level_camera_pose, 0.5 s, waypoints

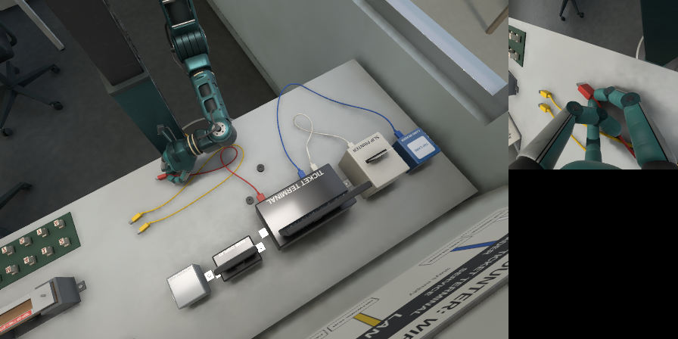R -303 781 302, -58 79 -19, 75 62 24, 17, tips 0 29 107, 9 5 150, -10 6 151. Base. Camera 798, -4 93 37, 100 5 0
R424695325442579481575562524017t500500500i500500500m500500500 B500500500

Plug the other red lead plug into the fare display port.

R424693325442579481575562524002t500500497i492495495m508495495 B499500500
